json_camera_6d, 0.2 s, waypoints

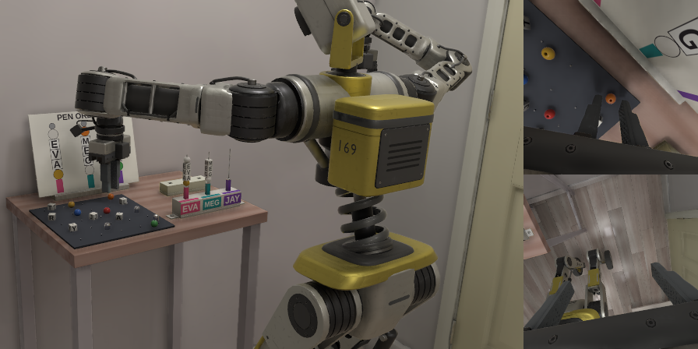R 232 -200 1549, -6 96 28, 79 -13 60, 110. L -373 28 1486, -6 96 28, 35 -24 91, 25. Base. Camera 501, 6 -96 -28
{"right": {"position": [0.232, -0.200, 1.549], "rotation": [-0.608, -0.256, 0.751, 0.792, -0.126, 0.598], "gripper": 0.110}, "left": {"position": [-0.373, 0.028, 1.486], "rotation": [-0.936, -0.153, 0.318, 0.347, -0.242, 0.906], "gripper": 0.025}, "base": [0.000, 0.000, 0.000]}

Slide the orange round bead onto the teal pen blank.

{"right": {"position": [0.232, -0.200, 1.549], "rotation": [-0.609, -0.256, 0.751, 0.791, -0.127, 0.598], "gripper": 0.110}, "left": {"position": [-0.374, 0.042, 1.490], "rotation": [-0.936, -0.152, 0.319, 0.348, -0.241, 0.906], "gripper": 0.025}, "base": [0.000, 0.000, 0.000]}
